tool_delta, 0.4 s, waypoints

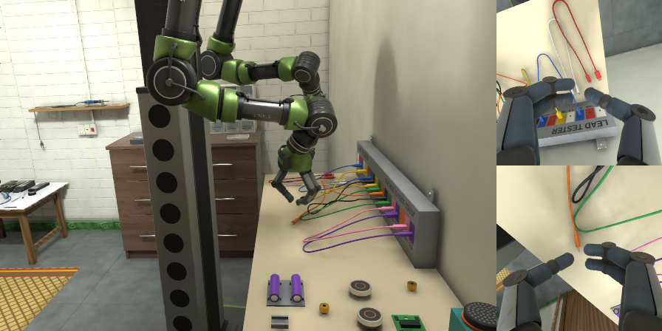R 106 368 929, 2 100 -1, 81 -2 -59, 13, tips 0 -16 130, 12 14 131, -12 15 131. L 205 263 1276, 0 100 0, 42 0 91, 13, tips 0 15 129, 12 -14 131, -12 -15 131. Base. Camera 1225, -1 27 96, 100 5 0

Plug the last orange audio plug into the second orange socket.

R494496558500500495503t500498500i500502500m500502500 L500500500500500500499t500500500i500499500m500499500 B500500500
